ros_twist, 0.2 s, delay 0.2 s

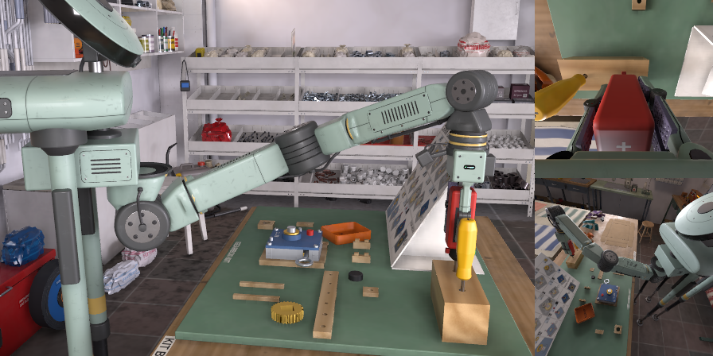R 791 -263 168, -2 0 -100, 34 94 -1, 42. Base. Camera 269 -1188 502, 18 96 -23, 98 -18 -1

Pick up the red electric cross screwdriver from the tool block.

twist: {linear: {x: 0.004, y: 0.000, z: 0.142}, angular: {x: 0.00, y: 0.00, z: 0.00}}
gripper: {position: 0.032}
cmd_vel: {linear: {x: 0.000, y: 0.000}, angular: {z: 0.00}}
